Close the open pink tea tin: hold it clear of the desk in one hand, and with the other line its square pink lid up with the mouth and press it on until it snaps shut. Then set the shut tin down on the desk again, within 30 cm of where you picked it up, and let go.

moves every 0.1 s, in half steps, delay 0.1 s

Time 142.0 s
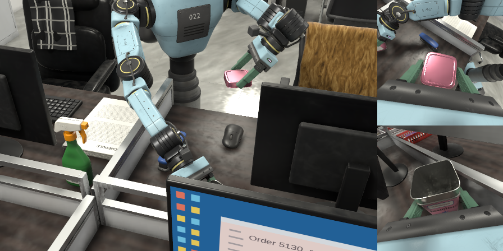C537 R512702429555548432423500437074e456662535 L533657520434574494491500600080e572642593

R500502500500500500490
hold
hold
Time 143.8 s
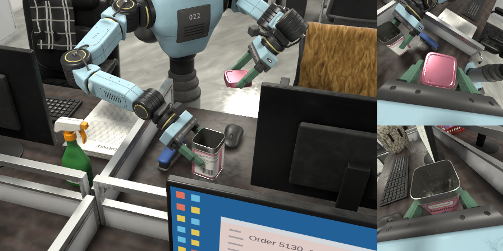C537 R511687469577549459453500412074e411657538 L533657520433574494491500600080e572642593

R509482603499464498500
R509480603499462498500
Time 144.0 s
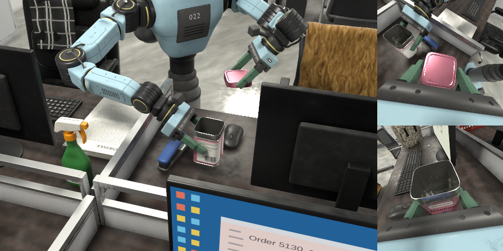C537 R512685480581549469465500406074e406657540 L533657520433574494491500600080e572642593

R509478605500462498500
R507478603500464498500
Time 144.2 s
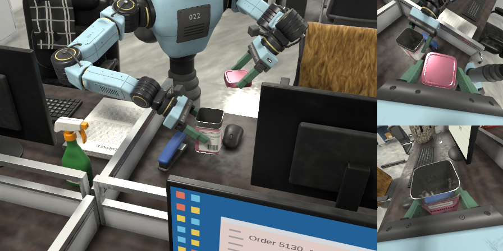C537 R513684491585549480477500403074e403657542 L533657520433574494491500600080e572642593

R505480596499468498500
R505482586499470498500e488494505
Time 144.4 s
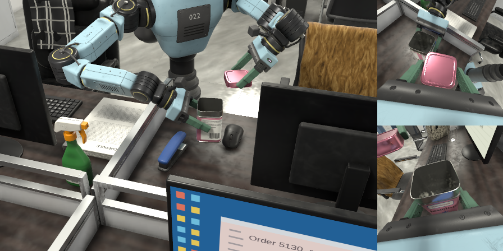C537 R514682503587549492490500400074e401657543 L533657520433574494491500600080e572642593

R504486567500476500500
R505488547500484500500
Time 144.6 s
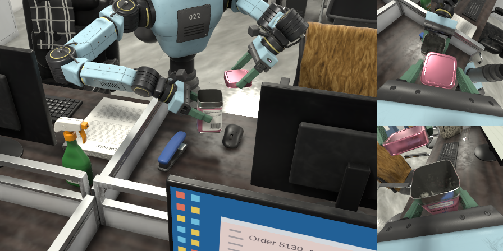C537 R514680512587549501501500400074e399657544 L533657520434574494491500600080e572642593

R502492523500492498500
R500496508500496498500
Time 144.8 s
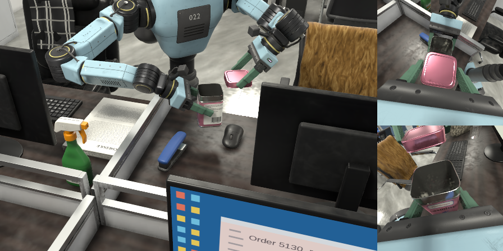C537 R514679517587549506507500400074e399656544 L533657520434574494491500600080e572642593

R500498500
hold
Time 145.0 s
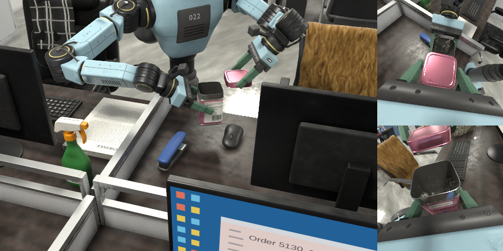C537 R514679518587549508509500400074e399656544 L533657520434574494491500600080e572642593

hold
hold
L484502500498498501500
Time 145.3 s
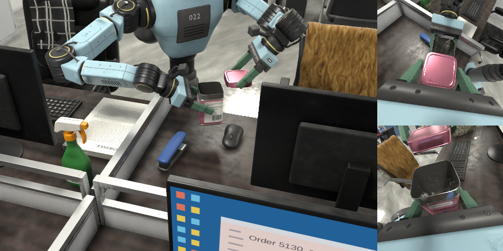C537 R515679518587549508509500400074e399657544 L533657520434574494491500600080e572642593

L465504502497498503500
L446506501495496505500
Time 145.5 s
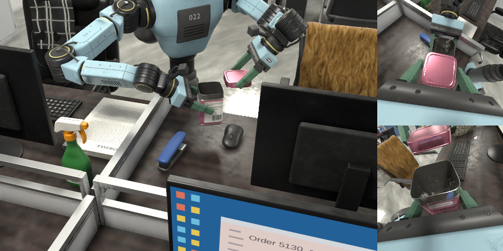C537 R515679518587549508509500400074e399657544 L531657520433574493490501600080e573644593

L436506501493494504500
L435506503493494504500
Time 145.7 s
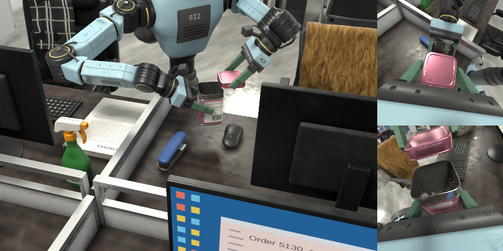C537 R515679518587549508509500400074e399657544 L526658520432573491489502599080e573646593

L444506502495496505500
L461510501
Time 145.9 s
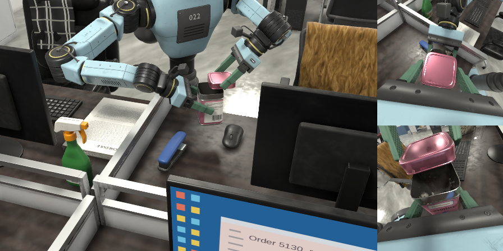C537 R515679518587549508509500400074e399657544 L519658520432572487487505599080e572650593

L478512499498498501500
L490514498
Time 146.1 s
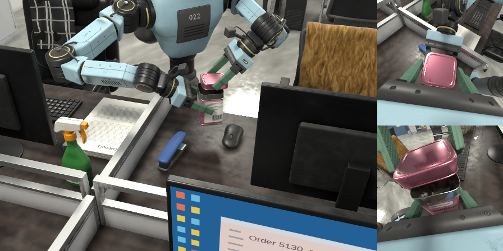C537 R515679518587549508509500400074e399657544 L514659520431571486486506599080e571652593

L498512500
L497508497
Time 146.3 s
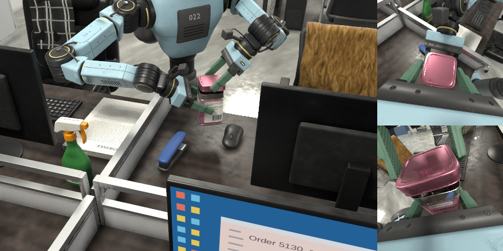C537 R515679518587549508509500400074e399657544 L513661520431570485485506599080e571653593

L494504492502500500500
L495504495504500499500
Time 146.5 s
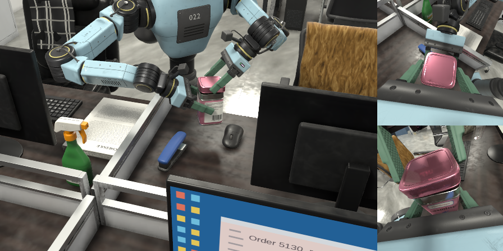C537 R515679518587549508509500400074e399657544 L513662520430570485485506599080e571654593

L499506498505500495500
L500510500508500492500
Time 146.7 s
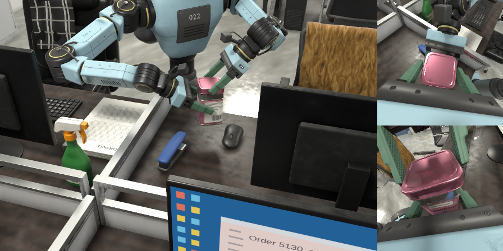C537 R514679518587549508509500400074e399657544 L512662519431571486486505599080e569653592

L500514502510500492500
L500518502
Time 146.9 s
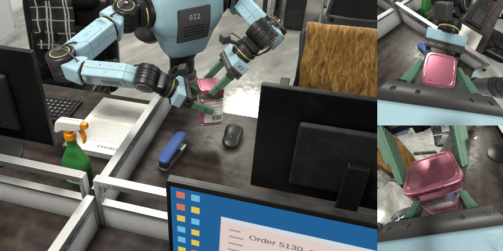C537 R515679518587549508509500400074e399657544 L512663519433573489486502599080e568651592

L501522502
L501524502500500498500
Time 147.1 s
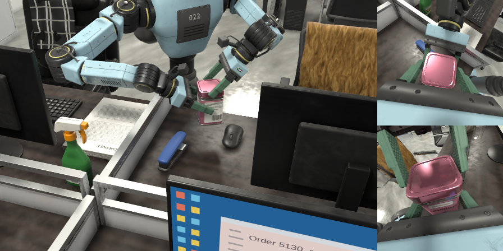C537 R514679518587549508509500400074e399657544 L512665519434574491486500599080e567651592

L500526500
L500524500
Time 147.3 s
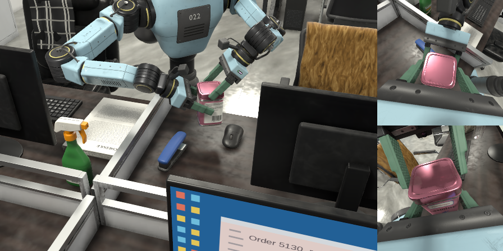C537 R514680518587549508509500400074e399657544 L512667519434574491486500599080e567652592

hold
L500518500
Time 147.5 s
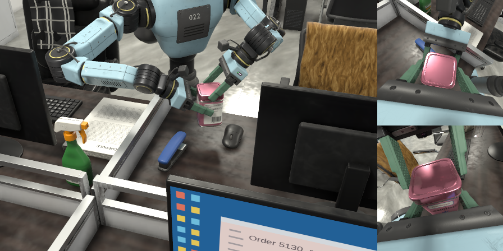C537 R514681518586550508509500400074e399657544 L512667519433574491486500599080e567653592

L500516500
L500508500
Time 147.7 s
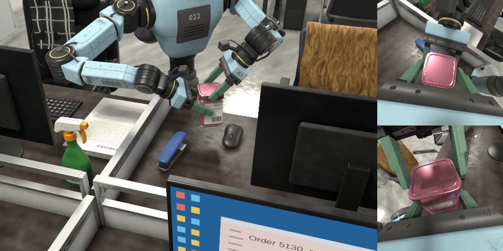C537 R514681518586550508509500400074e399657544 L513667519433574491486500599080e567653592

L500498500
L500490500
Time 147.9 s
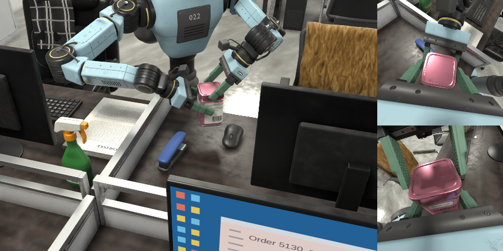C537 R515680518587549508509500400074e399657544 L513667519434574491486500599080e567653592

L498488500
L498492500
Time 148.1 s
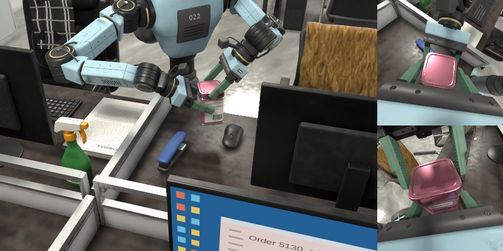C537 R515678518587548508509500400074e399657544 L513665519434575491486500599080e567651592

hold
hold
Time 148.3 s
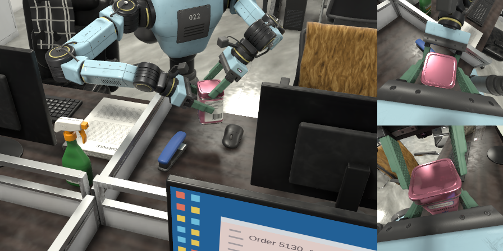C537 R515678518587548508509500400074e399656544 L513665519435575491486500599080e567651591

L500496500500500502517
hold
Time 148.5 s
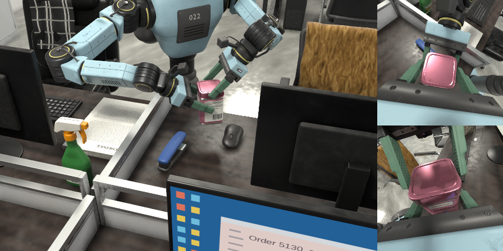C537 R515678518587548508509500400074e399656544 L512665519435575491486500599081e567651591

hold
hold
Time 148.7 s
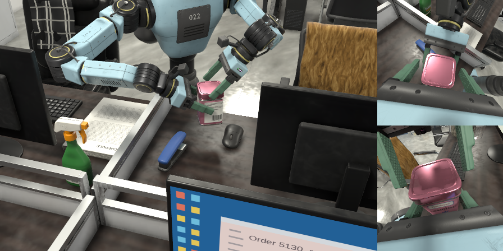C537 R515679518587549508509500400074e399657544 L512664519434575491486500599097e567651591

L504498501
L516486502
R503498497 L530470505
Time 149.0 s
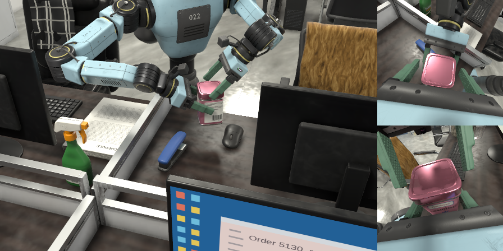C537 R515679518587549508509500400074e399657544 L513664519434575491486500599097e567651592

R514502479500508500500 L549454508
R525508457500516500500e510500492 L565446510e533460510
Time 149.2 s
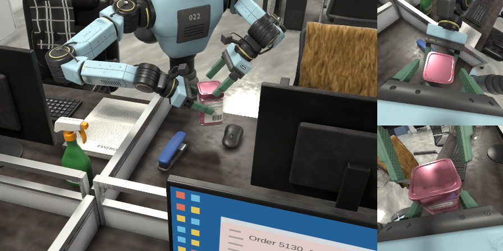C537 R515679518587549508509500400074e399657544 L516661520434575491486500599097e568649592

R541514436500524500500e540504479 L576444511
R552518416500532500500e552500474 L578448511
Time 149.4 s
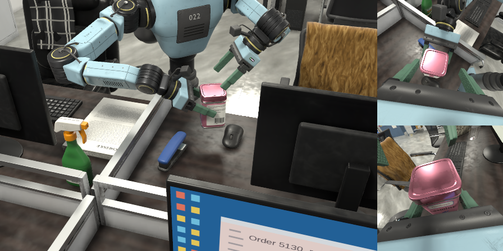C537 R517680514587549503503500400074e401657543 L523656521434575491486500599097e572645593

R556520407498536500500e563502472 L564460508
R557522403498538500500e568500474 L546472505
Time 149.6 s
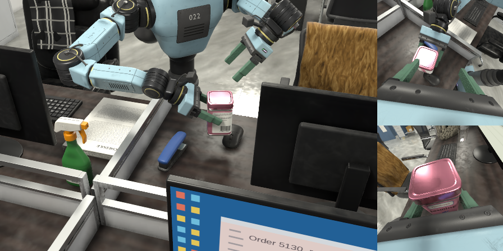C537 R523682505587549493492501400074e407657540 L531650522434575490486500599097e575641594

R555526402500538500500 L524482504
R554528406500536500500
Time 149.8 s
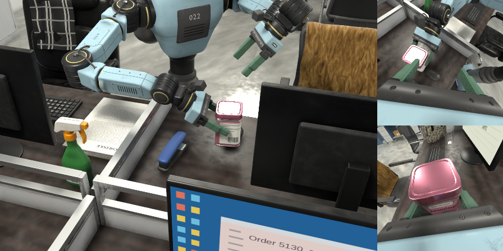C537 R529685494585549481478500402074e415657537 L536646523434575491486500599097e577638595

R546536421498530500500
R538542439498524500500
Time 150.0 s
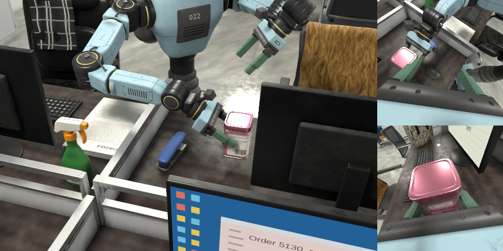C537 R536689482581549468463501407074e427659534 L537646523434575491486500599097e577637595

R526546461500516500500
R516546477500508500500
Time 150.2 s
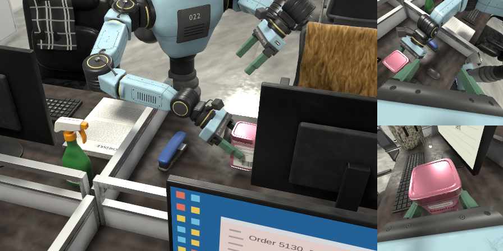C537 R539692478579549463458500409074e431660534 L537646523434575491486500599097e577637595

R509542490
R505534495
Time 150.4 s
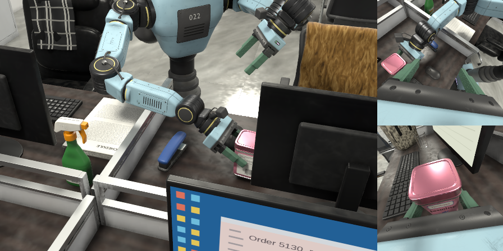C537 R541697475578549461455500411074e434662534 L537646523434575491486500599097e577637595

R504520499
R500508500500500500524
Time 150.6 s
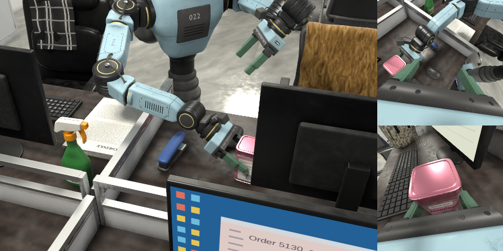C537 R542701474578549460455500411074e436664534 L537646523434575491486500599097e577637595

R500504502
R500500500
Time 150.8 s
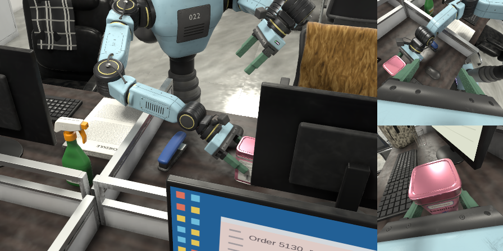C537 R542701474578549460455500411079e436664534 L537646523434575491486500599097e577637595

hold
hold
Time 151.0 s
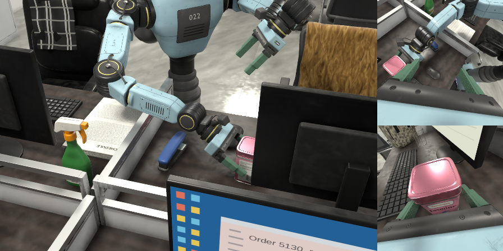C537 R542701474578549460455500411098e436664534 L537646523434575491486500599097e577637595

hold
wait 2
R484490508
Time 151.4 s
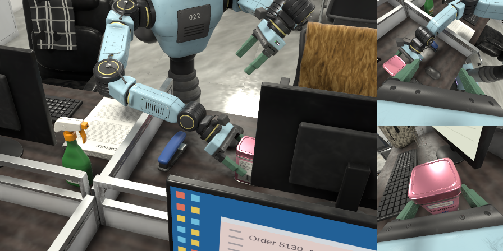C537 R542701474578549460455500411098e436664534 L537646523434575491486500599097e577637595

R467478518
R449464524
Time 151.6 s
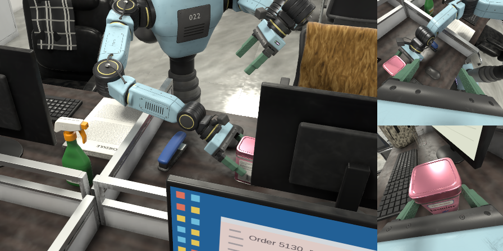C537 R541701475578549460455500411098e435664534 L537646523434575491486500599097e577637595

R441454531e426474506
R441438531e428468509
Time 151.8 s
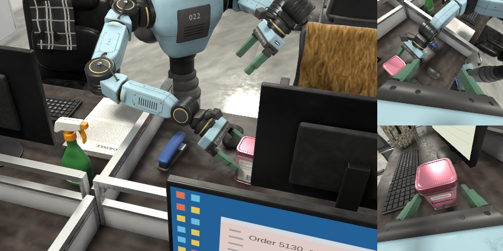C537 R536697478578549460454500411098e428663535 L537646523434575491486500599097e577637595

R445426530e435462511
R453418523
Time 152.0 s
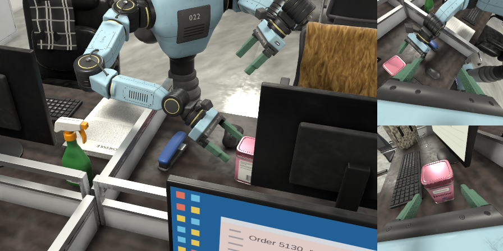C537 R529691481578548460454500411098e420659536 L537646523434575491486500599097e577637595

R460422521
R471436516
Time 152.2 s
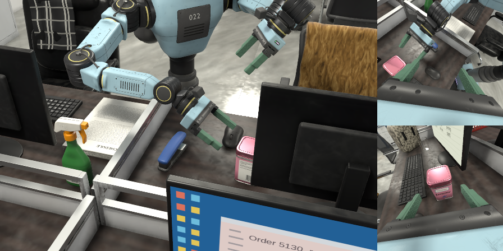C537 R524682484578548460454500411098e414655537 L537646523434575491486500599097e577637595

R479454511
R488476505
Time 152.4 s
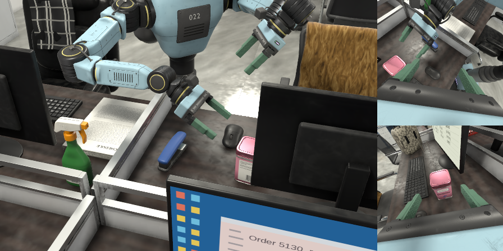C537 R520675485578548460454500411098e410652538 L537646523434575491486500599097e577637595

hold
R502498500
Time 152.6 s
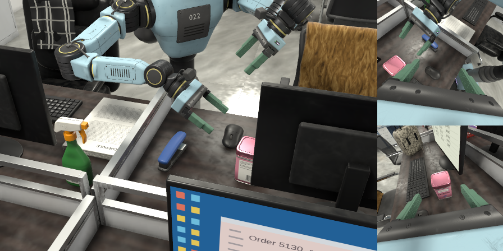C537 R519672486578548460454500411098e408651538 L537646523434575491486500599097e577637595

hold
hold
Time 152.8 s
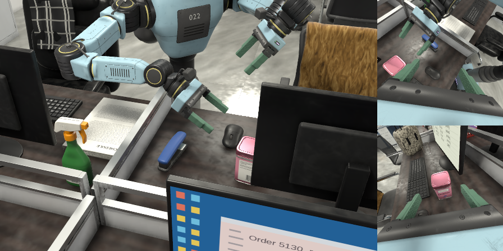C537 R519672486578549460454500411098e408651538 L537646523434575491486500599097e577637595

R500500500
hold
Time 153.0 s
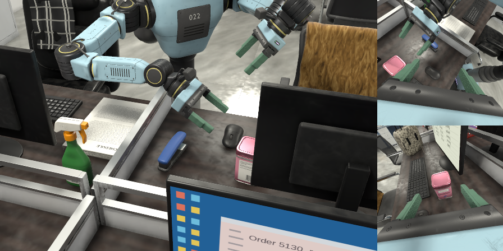C537 R519672486578548460455500411098e408651538 L537646523434575491486500599097e577637595

hold
hold
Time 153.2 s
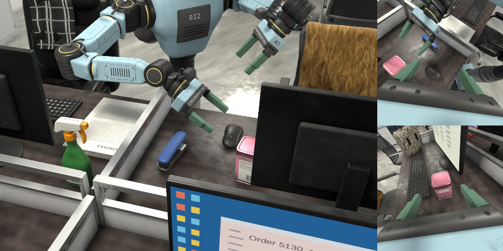C537 R519672486578548460455500411098e408651538 L537646523434575491486500599097e577637595

hold
hold
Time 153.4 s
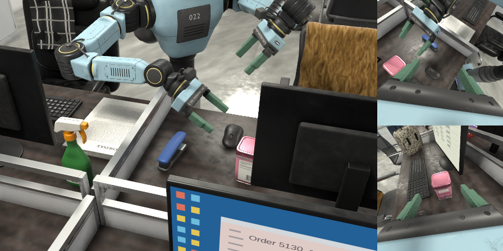C537 R519672486578548460455500411098e408651538 L537646523434575491486500599097e577637595

done
